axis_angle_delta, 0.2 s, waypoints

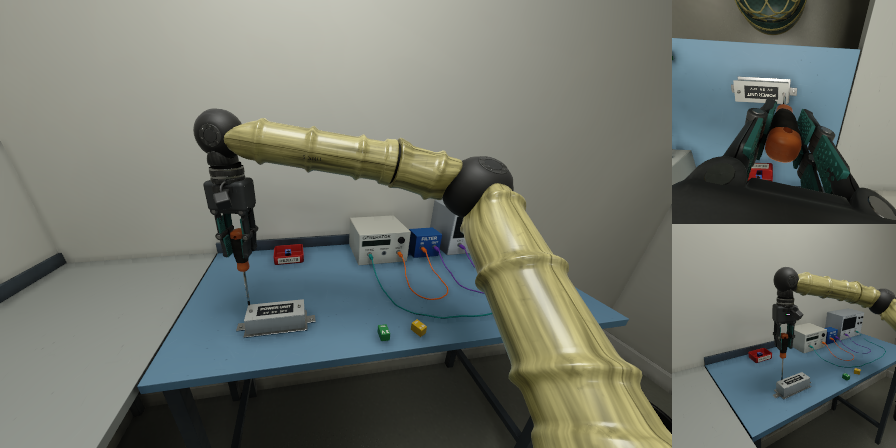R 644 106 234, 0 0 -100, 27 96 0, 31. Base. Camera 141 -17 484, 91 -17 -39, -18 -98 0

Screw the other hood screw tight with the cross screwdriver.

position: -0.2 -0.1 -1.4; rotation: 0.01 0.06 1.00 0.7; gripper: 2.2
base: 0.0 0.0 0.0
